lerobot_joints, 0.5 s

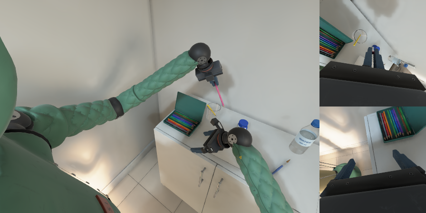R joints 29 33 -44 116 -107 70 -36, 634 5 88, 0 73 -68, 100 -1 0, 110. L joints 50 24 -39 107 42 -97 80, 848 65 285, 48 -23 -85, 40 -81 44, 7. Torso joints 744. Camera 154 -196 764, 55 51 -66, 64 -77 -6
{"right_j1.pos": 28.7, "right_j2.pos": 33.2, "right_j3.pos": -44.0, "right_j4.pos": 115.5, "right_j5.pos": -107.1, "right_j6.pos": 70.1, "right_j7.pos": -36.5, "right_grip.pos": 100, "left_j1.pos": 50.0, "left_j2.pos": 23.6, "left_j3.pos": -38.8, "left_j4.pos": 106.7, "left_j5.pos": 41.7, "left_j6.pos": -96.8, "left_j7.pos": 80.0, "left_grip.pos": 6, "t1.pos": 744.2}

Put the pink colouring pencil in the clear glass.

{"right_j1.pos": 28.7, "right_j2.pos": 33.2, "right_j3.pos": -44.0, "right_j4.pos": 115.5, "right_j5.pos": -107.1, "right_j6.pos": 70.1, "right_j7.pos": -36.5, "right_grip.pos": 100, "left_j1.pos": 55.3, "left_j2.pos": 24.1, "left_j3.pos": -49.3, "left_j4.pos": 106.2, "left_j5.pos": 32.0, "left_j6.pos": -97.1, "left_j7.pos": 69.9, "left_grip.pos": 0, "t1.pos": 744.2}
